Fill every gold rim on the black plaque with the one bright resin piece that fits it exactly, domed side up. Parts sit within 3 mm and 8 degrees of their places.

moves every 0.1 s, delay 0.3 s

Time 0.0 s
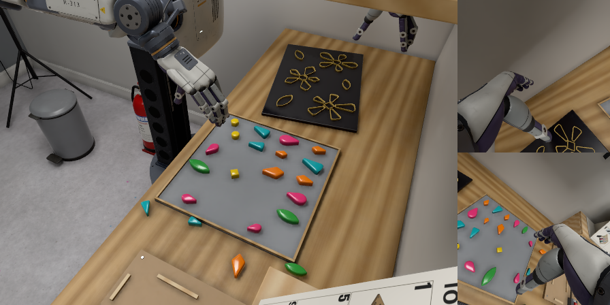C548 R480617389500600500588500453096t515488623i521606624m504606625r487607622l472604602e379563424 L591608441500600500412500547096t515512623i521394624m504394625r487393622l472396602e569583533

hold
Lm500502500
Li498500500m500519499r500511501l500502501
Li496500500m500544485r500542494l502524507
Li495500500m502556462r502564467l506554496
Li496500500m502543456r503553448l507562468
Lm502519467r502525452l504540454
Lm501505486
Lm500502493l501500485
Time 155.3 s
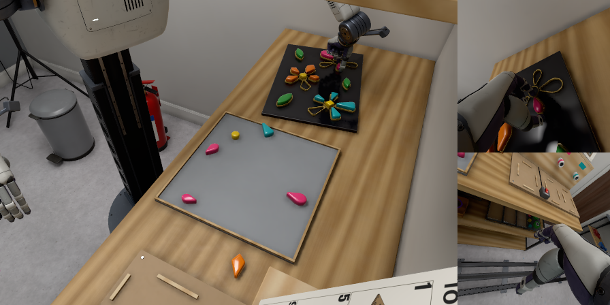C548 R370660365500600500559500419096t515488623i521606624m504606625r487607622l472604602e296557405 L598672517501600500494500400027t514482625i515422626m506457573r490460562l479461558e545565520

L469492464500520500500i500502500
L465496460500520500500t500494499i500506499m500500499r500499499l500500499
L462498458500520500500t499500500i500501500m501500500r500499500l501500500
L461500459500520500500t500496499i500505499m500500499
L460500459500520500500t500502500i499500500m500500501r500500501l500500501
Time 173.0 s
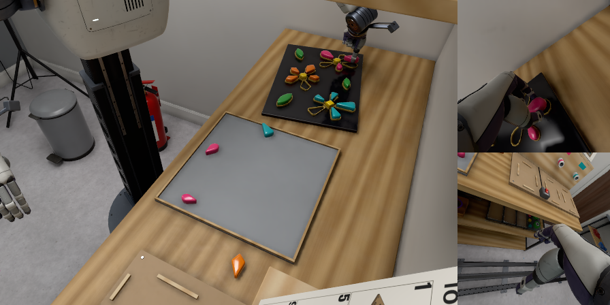C548 R370660365500600500559500419096t515488623i521606624m504606625r487607622l472604602e296557405 L611668522500600501465500406014t515474624i515435625m507455563r489457556l478458551e544566522

L499510500
L500508500
L501506500
L501505500
L501504500
Lt500493499i501507499
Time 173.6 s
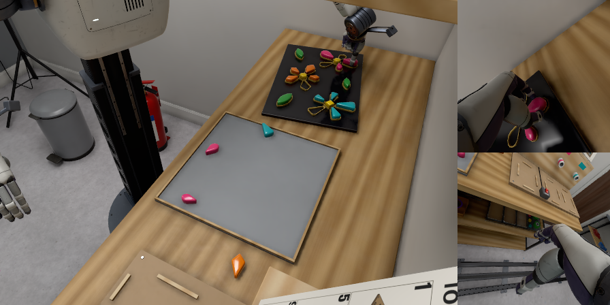C548 R370660365500600500559500419096t515488623i521606624m504606625r487607622l472604602e296557405 L611672522499600500463500407014t515474624i515435625m507455563r489457556l478458551e545567521

L501501499t500498500i500502500
Lt500501500i500499500
Lt500503500i500497500
L500501500t500505500i500495500
hold
Lt500502500
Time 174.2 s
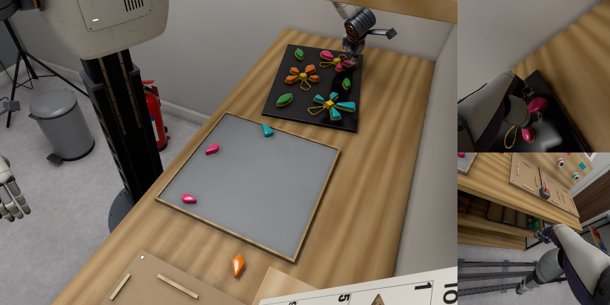C548 R370660365500600500559500419096t515488623i521606624m504606625r487607622l472604602e296557405 L611673522499600501463500407015t515474625i515434626m507455562r489457556l478458551e545569520

Li500498500m500501504r500502502l500501501
Lm500501506r500502506l501502505
Lr500500505l500502504
Lm499500506r500500504l501502504
L500495500m499500506l501501504
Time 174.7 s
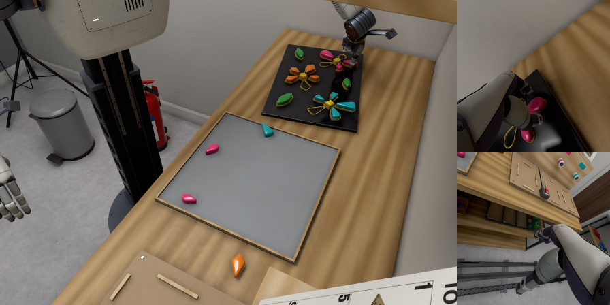C548 R370660365500600500559500419096t515488623i521606624m504606625r487607622l472604602e296557405 L611673522499600501463500407022t515479624i515429626m507455563r490458556l478458551e545569520

L499489499500501500500m499500502r500500502l501501504
L495484495500505499500m500500502r500500502l500500503
L489483490500510499500m500500502r500500502l500500502
L480485480499515500500m500500502r500500502
L471490471499517501500m500500502
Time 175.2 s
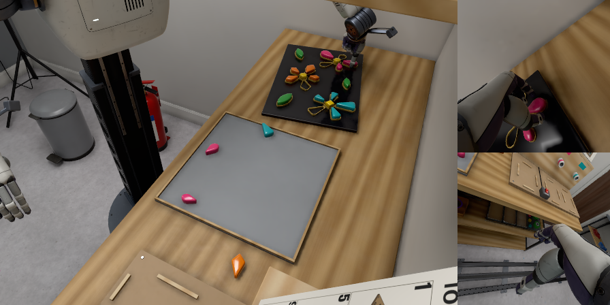C548 R370660365500600500559500419096t515488623i521606624m504606625r487607622l472604602e296557405 L611671522499600500463500407022t515478624i515427626m506456572r490459562l479461558e545567521

L464494464500519500500r500500501
L461497462500519500500r500501501
L459499460500519500500
L459500461500518500500
L459501461499519500500
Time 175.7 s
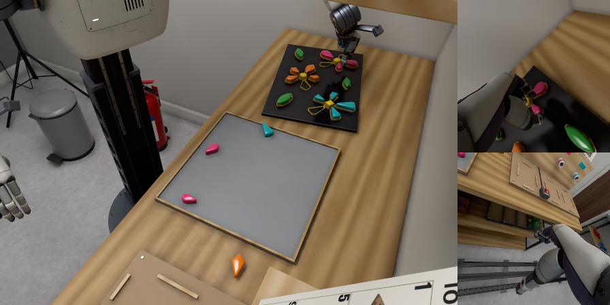C548 R370660365500600500559500419096t515488623i521606624m504606625r487607622l472604602e296557405 L599665511500600501440500420022t515478624i515427626m506456574r490459565l478461560e539560530

L459501462499519501500
L458501462500519501500
L459500462500518500500
L458501462499518500500
L458501462499519501500
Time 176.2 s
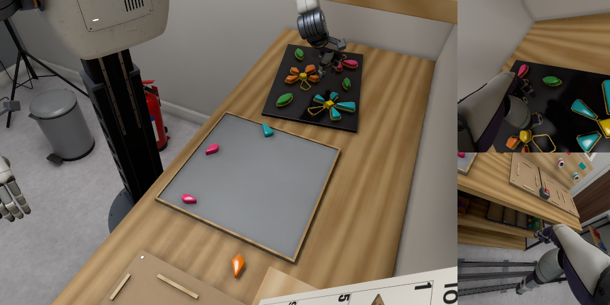C548 R370660365500600500559500419096t515488623i521606624m504606625r487607622l472604602e296557405 L578665491500600500417500444022t515478624i515427626m506456574r490460566l478461560e537558531

L458501463500519501500
L458500463500519500500
L457500464500519500500
L457500464500518500500
L456501464500518501500e513525474
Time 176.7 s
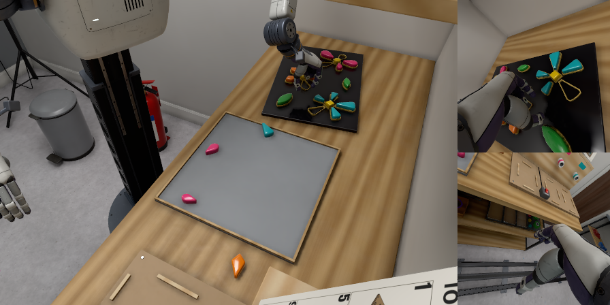C548 R370660365500600500559500419096t515488623i521606624m504606625r487607622l472604602e296557405 L556665472500600500403500475022t515478624i515427626m506456574r490460566l478461560e541562527

L456501464500519501500e513526469
L457500464500519500500e513527466
L456500464500519500500
L456500464499519500500
L455501465500519500500
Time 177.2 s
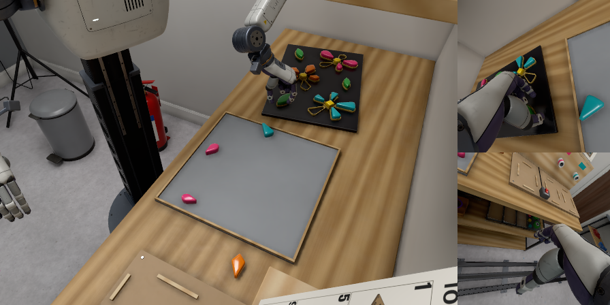C548 R370660365500600500559500419096t515488623i521606624m504606625r487607622l472604602e296557405 L533665454500600500400500507022t515478624i515427626m506456574r490460566l478461560e547574515

L456501466500518501500e501533455
L456500466500518501500e499530452
L456501466500519500500e495530451
L455504466500519500500e490529451
L458507469500519500500e488525456
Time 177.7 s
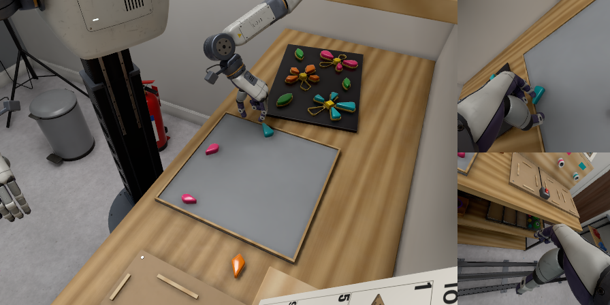C548 R370660365500600500559500419096t515488623i521606624m504606625r487607622l472604602e296557405 L510665436500600500408500540022t515478624i515427626m506456574r490460566l478461560e549592494

L463508473500518500500e489519463
L472509480500516501500e492511474
L482507487499512501500e496504484
L491504494499507500500
L498502498500503500500
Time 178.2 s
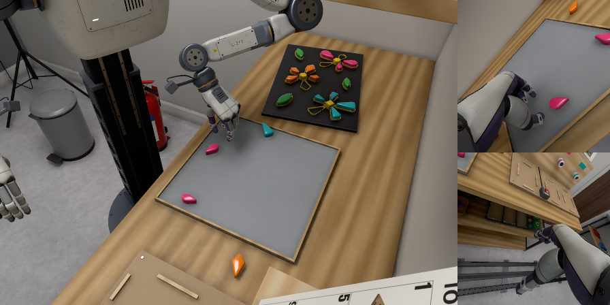C548 R370660365500600500559500419096t515488623i521606624m504606625r487607622l472604602e296557405 L488667420501600500426500568022t515478624i515427626m506456574r490460566l478461560e544605471

L500500500
hold
hold
L501507500
L501513500t500495500i500507500
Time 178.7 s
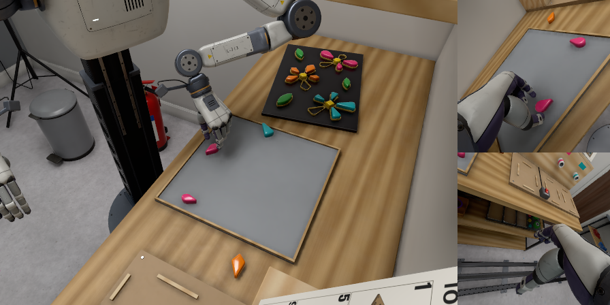C548 R370660365500600500559500419096t515488623i521606624m504606625r487607622l472604602e296557405 L483669416500600500435500576022t515478624i515427626m506456574r490460566l478461560e543606466

L501514500500499500500
L500510500t500495500i500508499
L499506500t500495500i500508499
L500503500t500496500i501507500
L500502500t500499500i500502500
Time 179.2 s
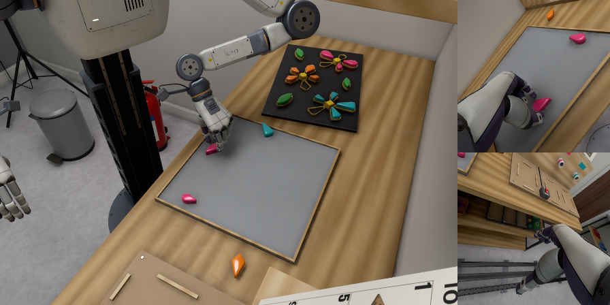C548 R370660365500600500559500419096t515488623i521606624m504606625r487607622l472604602e296557405 L484673416500600500435500576016t515475624i515432626m506456574r490460566l478461560e542607467

L500500500t501495498i501505498m500500499r500500499l501500499
L500494500t501491497i501508497m500500497r500500497l501500497
L501487500
L504481503500495500500t501490498i501509498m500500497r500500497e504495500
L508479506500489500500m500500497r500500497l501499497e503496502
